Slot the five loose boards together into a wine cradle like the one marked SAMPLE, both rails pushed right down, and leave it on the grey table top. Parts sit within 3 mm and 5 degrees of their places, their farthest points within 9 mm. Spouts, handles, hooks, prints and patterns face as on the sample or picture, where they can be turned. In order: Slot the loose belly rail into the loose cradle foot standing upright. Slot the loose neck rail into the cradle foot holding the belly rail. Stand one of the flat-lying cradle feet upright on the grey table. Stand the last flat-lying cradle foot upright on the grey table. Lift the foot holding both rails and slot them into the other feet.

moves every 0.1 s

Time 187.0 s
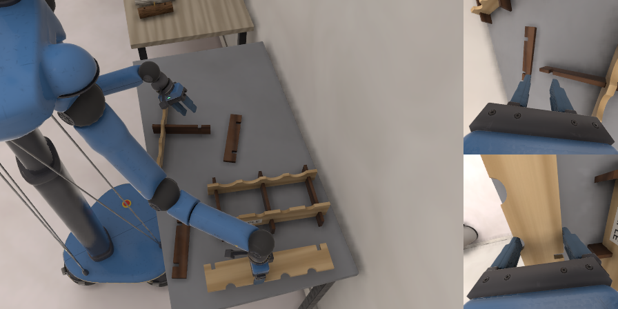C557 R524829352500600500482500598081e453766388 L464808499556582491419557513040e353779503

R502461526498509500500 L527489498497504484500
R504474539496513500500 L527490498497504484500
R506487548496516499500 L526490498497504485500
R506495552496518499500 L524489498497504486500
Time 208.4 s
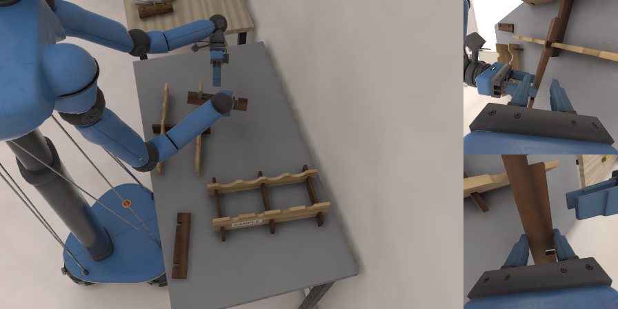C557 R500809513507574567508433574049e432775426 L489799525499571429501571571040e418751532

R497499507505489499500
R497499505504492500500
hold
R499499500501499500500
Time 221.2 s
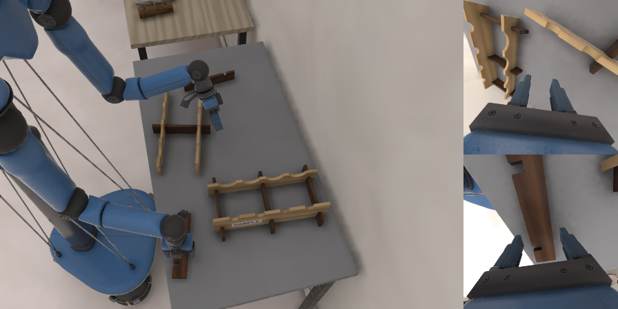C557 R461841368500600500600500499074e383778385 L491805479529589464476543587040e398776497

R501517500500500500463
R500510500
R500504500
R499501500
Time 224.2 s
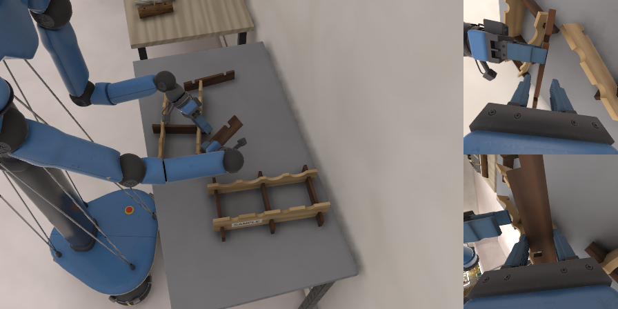C557 R483812458464569563563568462049e427757402 L482799470562568462464568564040e368779496

R502499505
hold
hold
L509510495500500500490
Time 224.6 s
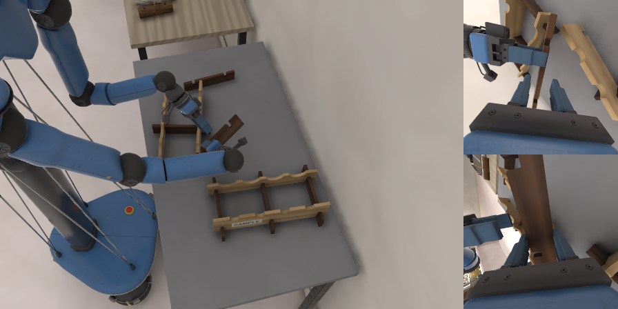C557 R483812458465568564563568462049e428757403 L483799470562568462464568564040e368779496

L519521490500500499500
L519521490
L513514492
L506507496
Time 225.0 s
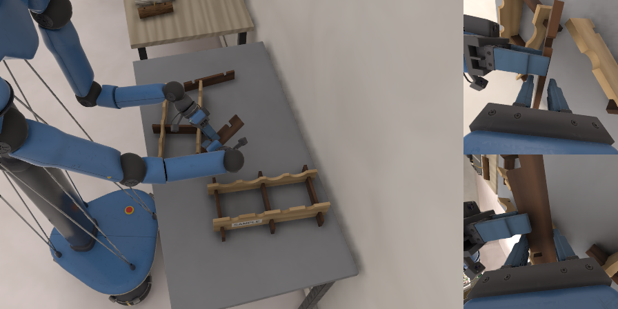C557 R483812458464568564562568462049e428757403 L489807466563568462464569564030e374779496

hold
hold
L499499500500499500470
hold
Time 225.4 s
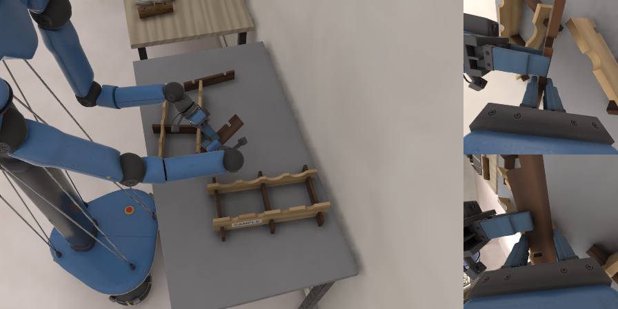C557 R483812458464569564563568462049e428757403 L490807466563568462464569563012e374779496

hold
hold
R500499500500500500513
hold
hold
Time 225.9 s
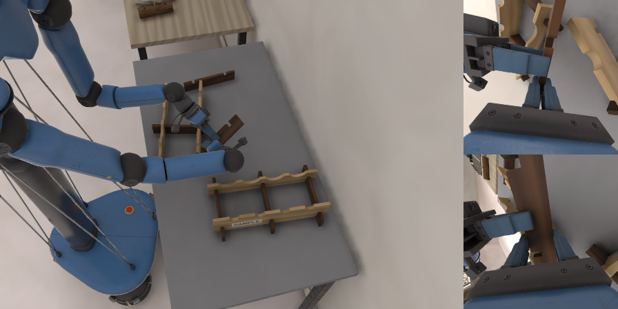C557 R483812458464569563562568462049e428756403 L490807466563568462464569563011e374779496

hold
L500500500
hold
R500498498
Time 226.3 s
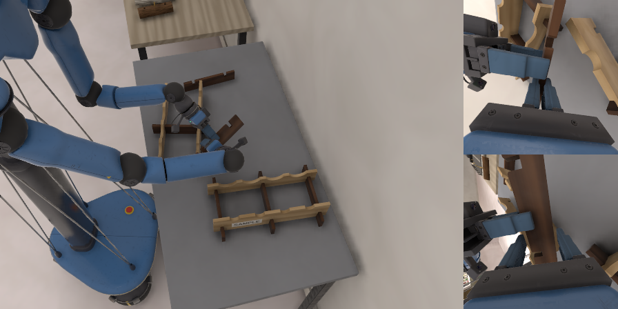C557 R483812458464568564563568462062e428756403 L490808466563568462464568563011e374779496

R505489489
R511479480 L500498501501501501500
R512478480 L506492505504503505500
R509483484 L512485509507505510500
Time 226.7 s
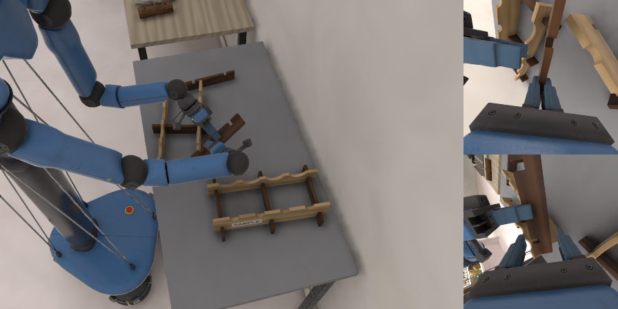C557 R487804451465569564563568462062e430755400 L492805467558573463463564567011e377779496

R505491492 L515482513509505514500
R502497498 L515483515510506515500
L515488515510506514500
L515495515510506514500
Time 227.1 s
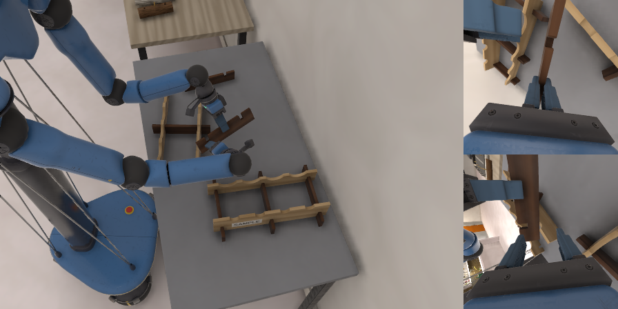C557 R488802450464568564562568462062e431755399 L499800473537588471457544579011e399775495

L514505515511506514500
L514515515512506513500
L515526515512507512500
L515535515512506512500
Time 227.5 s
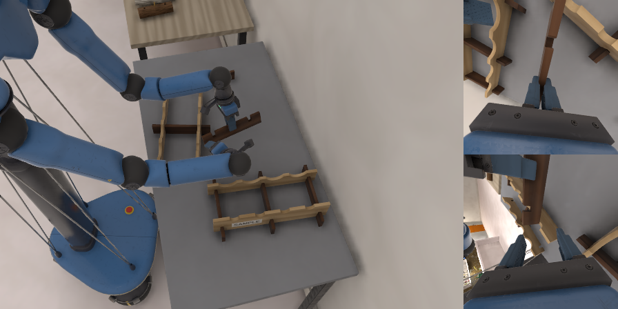C557 R488802450464569564563568462062e431755399 L505808480516598485459520589011e416768494

L515540515511506512500
L514541514511506511500
L510539511509504507500
L505536507506502504500
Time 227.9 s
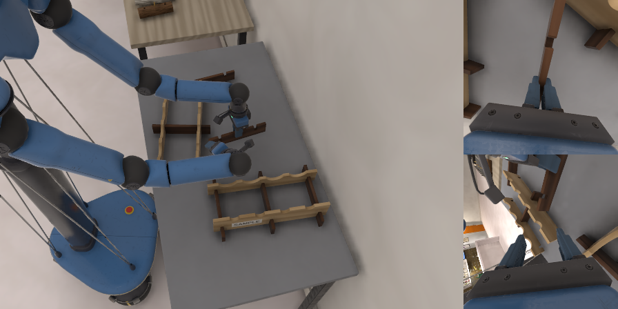C557 R488802450464569564562568462062e431755399 L510824485501600498464502593011e430758492

L502526503
L500513500
L499506500
L500503500
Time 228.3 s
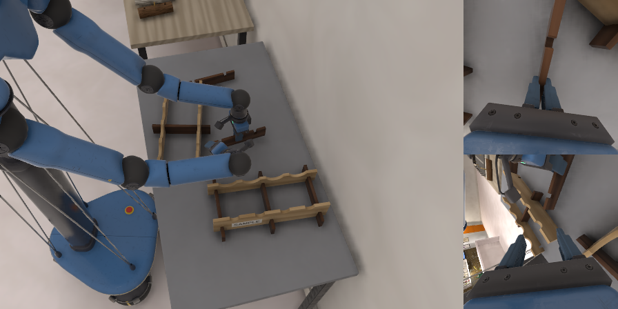C557 R488802450464568564562568462062e431755399 L511832486500600500465500594011e433755492

hold
hold
L500505499
L499511499
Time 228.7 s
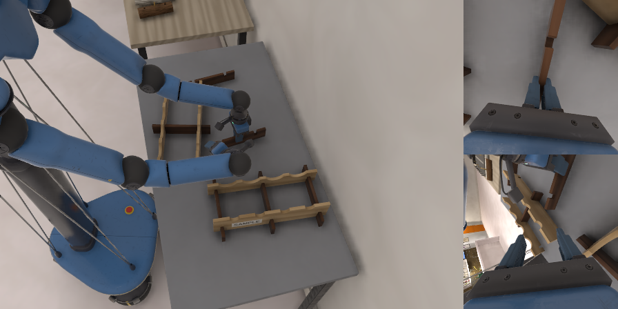C557 R488802450464568564562568462062e431755399 L511835486500600500465500593011e434755492

L499511500500501500500
L499508500
L500505500
L500503500
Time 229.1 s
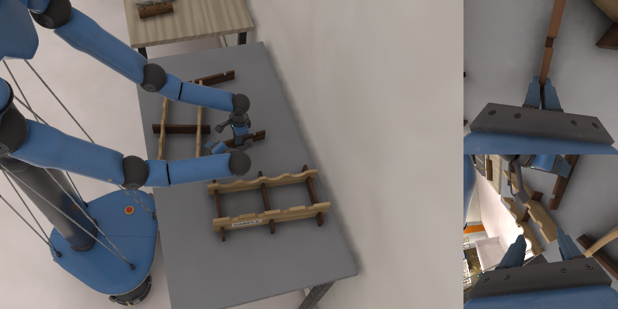C557 R488802450464568564562568462062e431755399 L511838486500600500465500594011e435753491

hold
hold
L500501500500500500517
hold
hold
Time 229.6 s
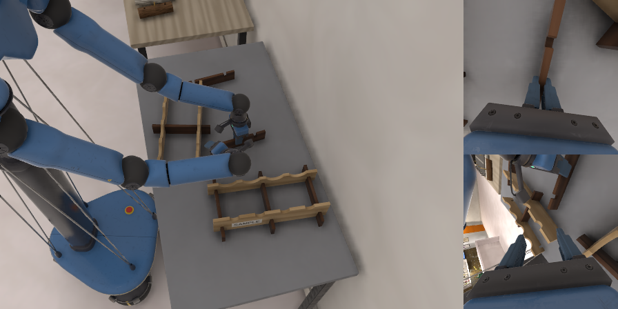C557 R488802450464568564563568462062e431755399 L511838486500600500465500594011e436753491

hold
hold
hold
L498488500500500500506
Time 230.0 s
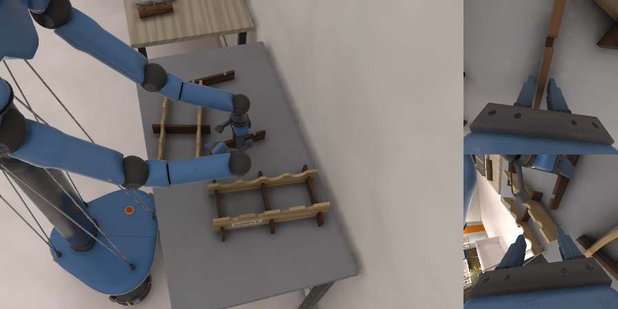C557 R488802450464568564562568462062e431755399 L511838486500600500465500594034e436753491

L496469501
L488460503500502500500
L475464506500504500500
L464470509500506500500
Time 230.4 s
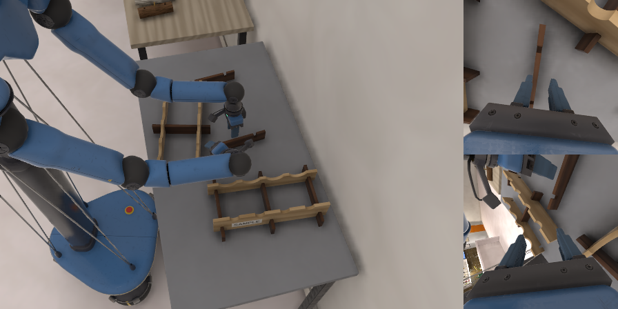C557 R488802450464568564562568462062e431755399 L503822488501600500469500595034e425762493

L456475512500508500500
L452479513500508501500
L449485514500509501500
L447492514500509501500
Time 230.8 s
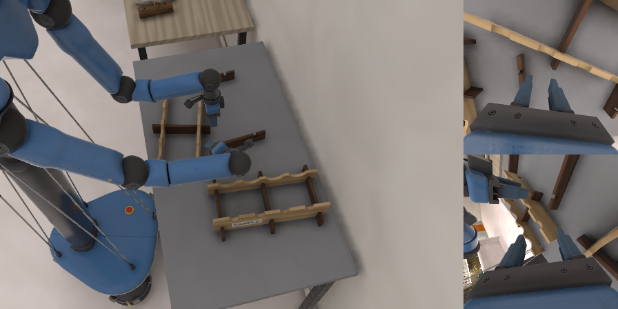C557 R488802450464568564562568462062e431755399 L483814494501600500482500598034e407772495

L446499514500509501500
L446505513500510501500
L447511513500510501500
L453517512501508501500
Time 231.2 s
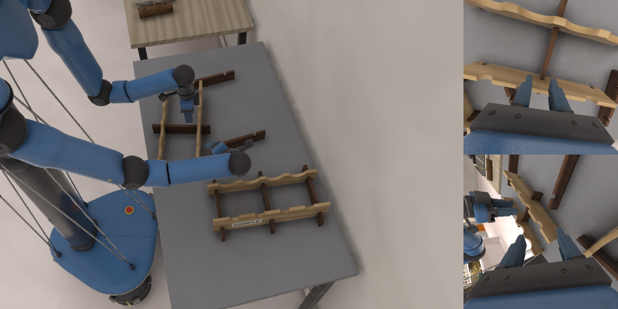C557 R488802450464568564562568462062e431755399 L459817499500600500496500600034e385779497

L468524509501505500500
L482526505500503500500
L493520502
L499512500
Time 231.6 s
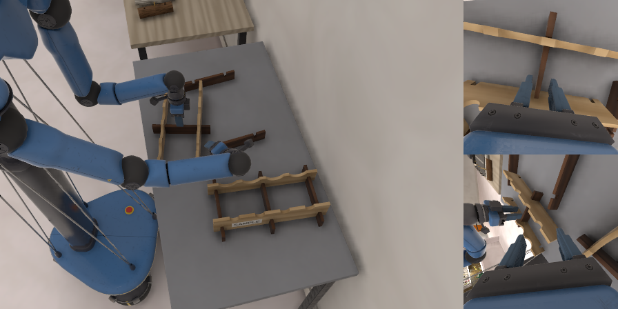C557 R488802450464568564563568462062e431755399 L452827501501600500500500600034e373780496

L500506500
L500504500
hold
hold
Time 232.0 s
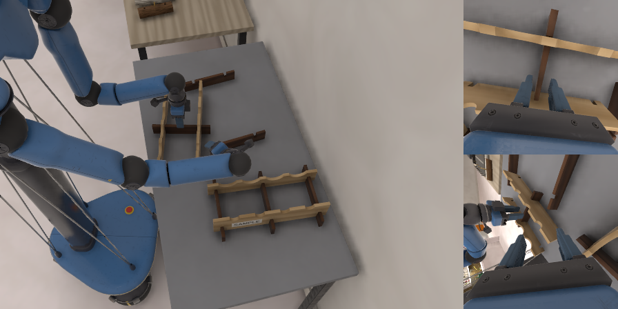C557 R488802450464568564562568462062e431755399 L453828501500600500500500600034e373780496

hold
hold
L499511500
L499521500
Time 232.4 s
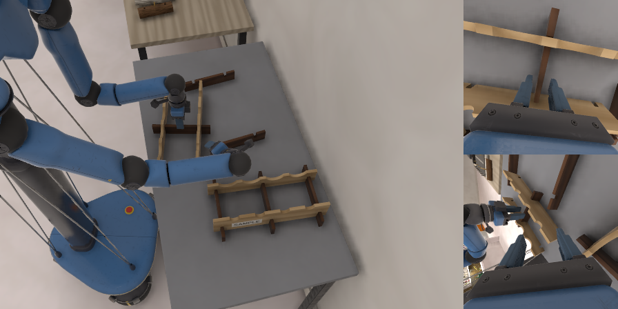C557 R488802450464568564562568462062e431755399 L452832501500600500500500600034e373780496

L499522500
L500517500500500500466
L500510500
L500504500
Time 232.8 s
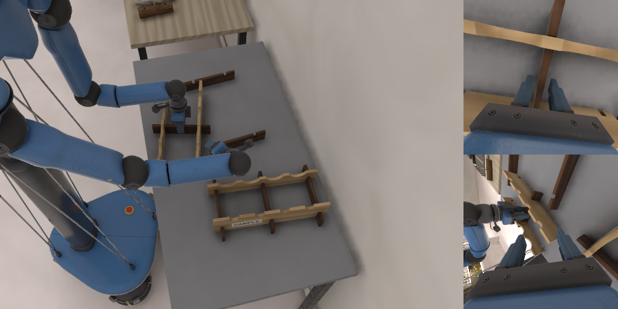C557 R488802450464569564562568462062e431755399 L452838501500600500500500600034e373780496

hold
hold
hold
hold
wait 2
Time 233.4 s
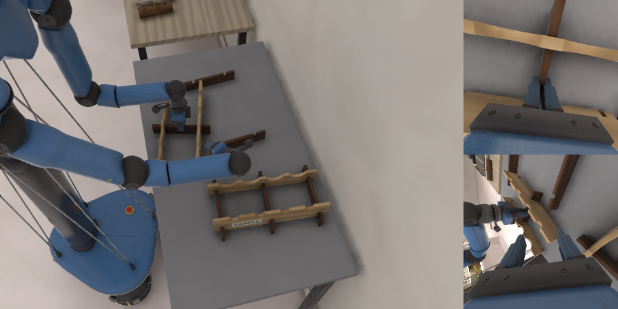C557 R488802450464568564562568462062e431755399 L452838501500600500500500600011e372780496

L500493500
L500485500
L502476503
L504469507500499500500
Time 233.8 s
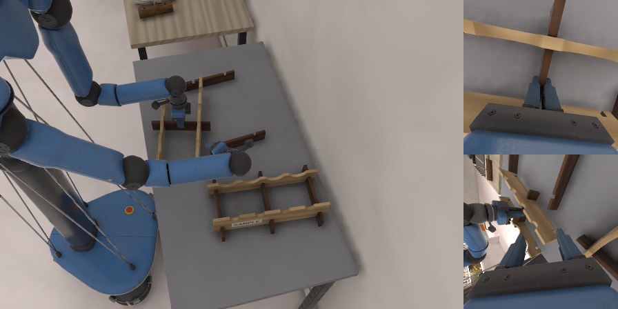C557 R488802450464568564562568462062e431755399 L453833502500600500500500600011e373780496

L507466512500498500500
L511467518500497499500
L515473526500496499500
L519480532501496500500
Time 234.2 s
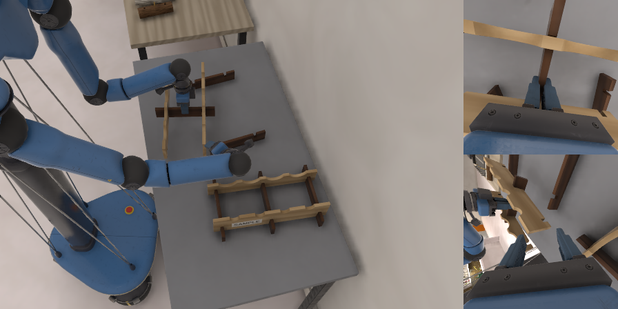C557 R488802450464568564562568462062e431755399 L458819512500600499495500600011e380779498

L522487536501495500500
L524492537500494499500
L527495535500493499500
L530497530501493500500
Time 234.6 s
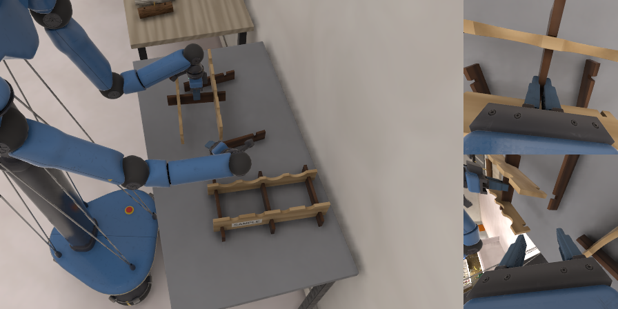C557 R488802450464569564562568462062e431755399 L468817526499600499487501599011e394776503

L534497522501492500500
L537498512501491499500
L537502503501491499500
L535507495500492499500
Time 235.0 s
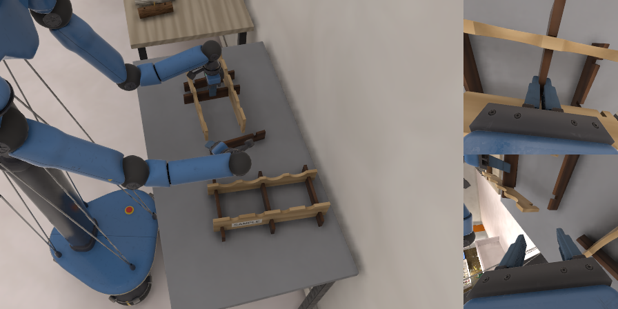C557 R488802450464569564562568462062e431755399 L486819532499600500472500596011e409771508

L529508491500494499500
L522508489500495499500
L514508490500497498500
L508507493500498499500
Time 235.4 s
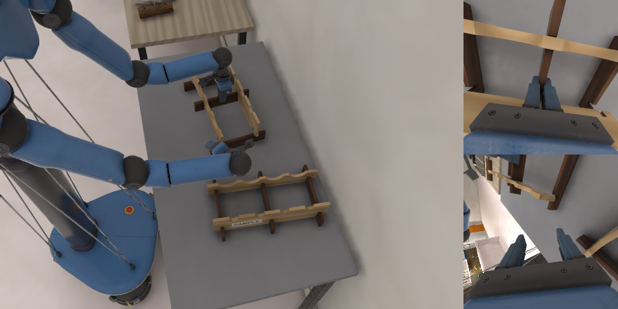C557 R488802450464568564562568462062e431755399 L495824529499600500466500594011e417766508

L503503496
L501499499501500499500
hold
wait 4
L499496500
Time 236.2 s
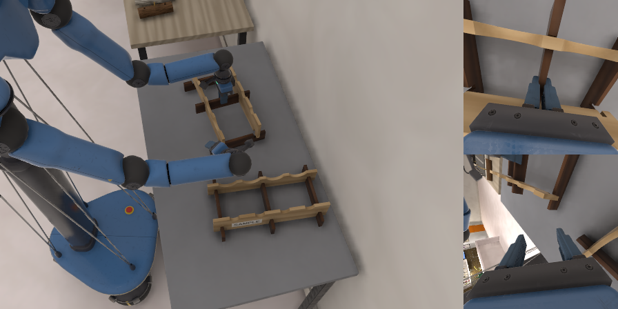C557 R488802450464568564562568462062e431755399 L495825528500600500465500594011e418766508

hold
hold
hold
L499500499499500499500
L499504499
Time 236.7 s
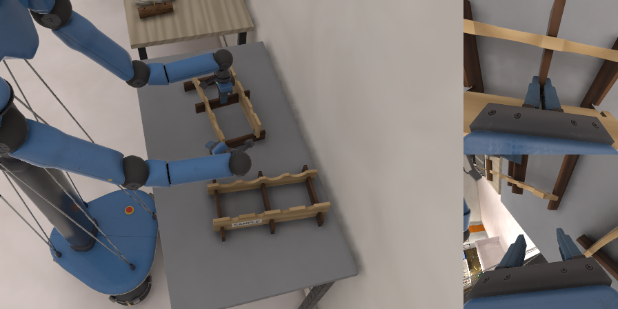C557 R488802450464568564562568462062e431755399 L495825528500600500465500594011e417766508

L499506500499500499500
L499506500
L499506500
L499507499
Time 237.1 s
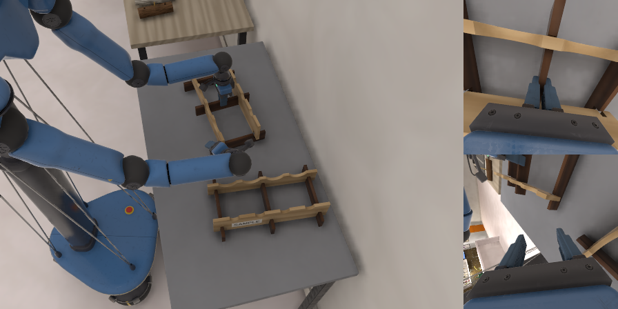C557 R488802450464568564562568462062e431755399 L495829528501600498465502594011e417766508

L500506499
L500506500
L500505500
L499505500
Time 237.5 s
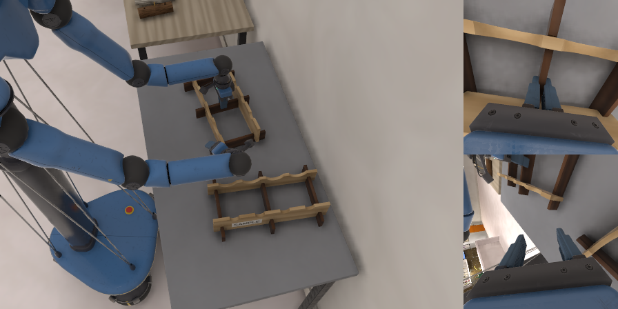C557 R488802450464568564562568462062e431755399 L495833528500600499465502594011e418766508

L499505500
L499505500
L500505499501500500500
L500505499
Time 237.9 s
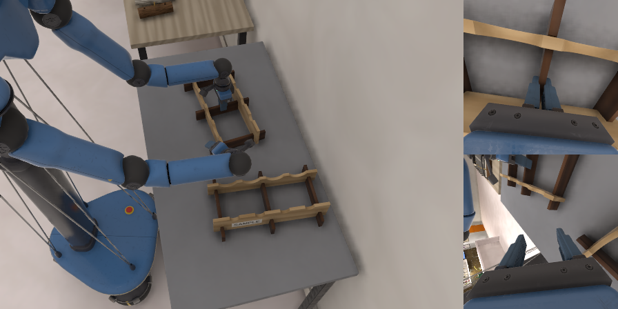C557 R488802450464569564562568462062e431755399 L495837528500600499465501594011e418766508

L500505500501500500500
L499504500
hold
R500500500
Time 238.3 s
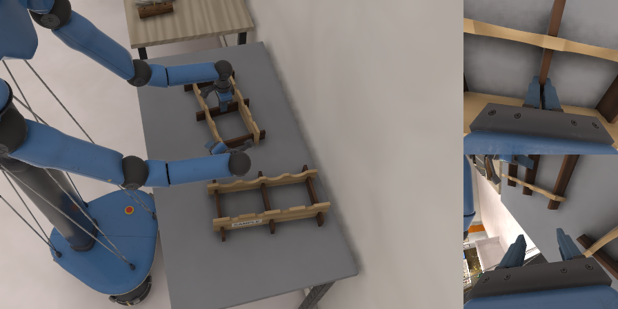C557 R488802450464568564563568462062e431755399 L495838528500600500465500594011e419765508

L499504500
hold
hold
L499501500
L499501500500500500517
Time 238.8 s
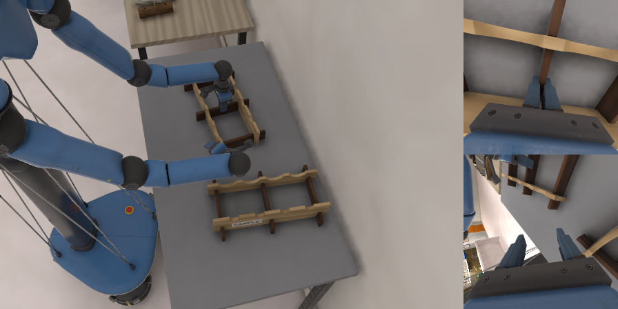C557 R488802450464568564563568462062e431755399 L495838528500600500465500594011e419765508

L499500500
hold
hold
hold
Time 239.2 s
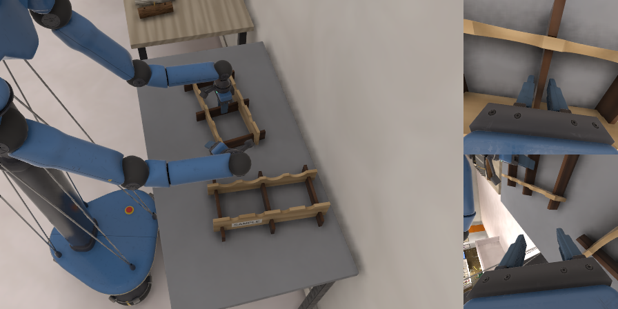C557 R488802450464568564562568462062e431755399 L495838528500600500465500594028e419765508

hold
L500496500500500500522
L500479500
L500460500
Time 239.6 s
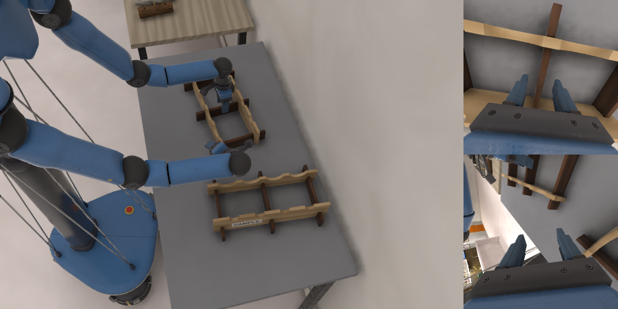C557 R488802450464568564562568462062e431755399 L495834528500600500465500594050e418766508

L499451500
L499452499
L499461499
L500472500
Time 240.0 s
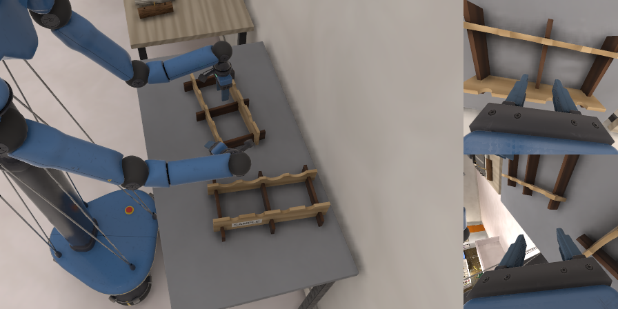C557 R488802450464568564562568462062e431755399 L495815528501600500465500594050e418766508

L500485500
hold
hold
hold
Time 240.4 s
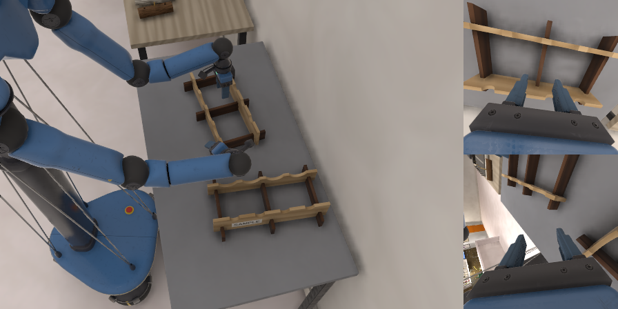C557 R488802450464568564562568462062e431755399 L495811528500600500465500594050e418766508

hold
hold
hold
hold
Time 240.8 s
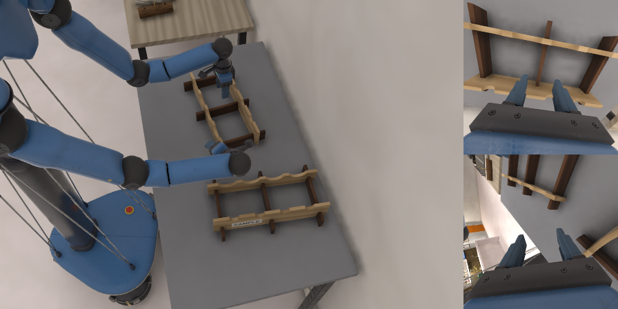C557 R488802450464568564562568462062e431755399 L495811528500600500465500594050e418766508

hold
hold
hold
hold
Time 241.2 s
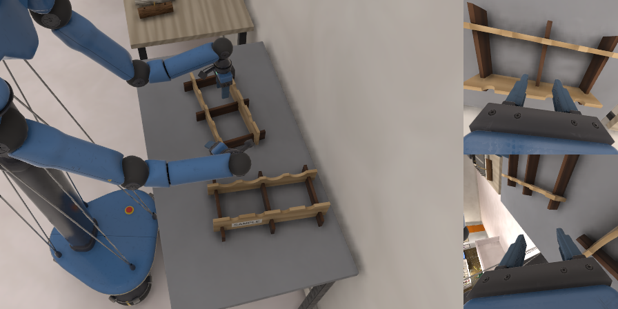C557 R488802450464568564562568462062e431755399 L495811528500600500465500594050e418766508

done
